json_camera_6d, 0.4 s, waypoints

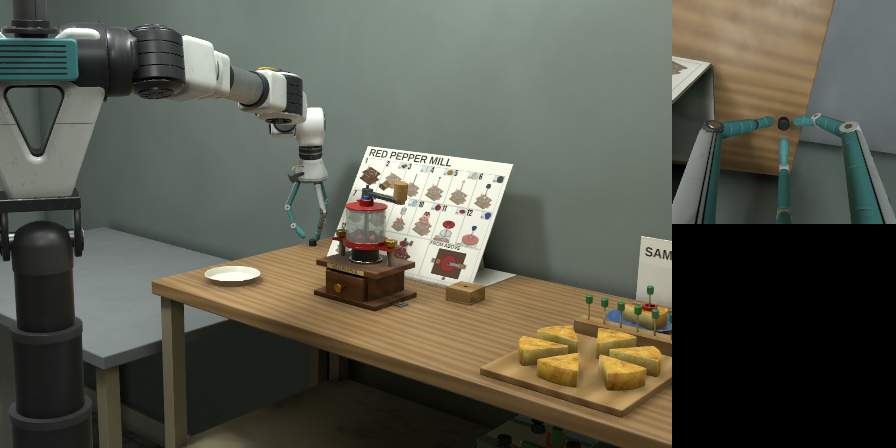R -61 27 2367, 2 96 28, -47 -24 85, 33, tips 0 -24 198, 20 11 198, -19 11 198. Base. Camera 566, 1 -98 -21
{"arm": {"position": [-0.061, 0.027, 2.367], "rotation": [-0.884, 0.146, -0.444, -0.467, -0.242, 0.851], "gripper": 0.033, "thumb": [0.000, -0.024, 0.198], "index": [0.020, 0.011, 0.198], "middle": [-0.019, 0.011, 0.198]}, "base": [0.000, 0.000, 0.000]}

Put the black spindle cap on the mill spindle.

{"arm": {"position": [-0.060, 0.044, 2.373], "rotation": [-0.884, 0.147, -0.443, -0.467, -0.242, 0.851], "gripper": 0.032, "thumb": [0.000, -0.025, 0.200], "index": [0.021, 0.012, 0.200], "middle": [-0.021, 0.012, 0.200]}, "base": [0.000, 0.000, 0.000]}
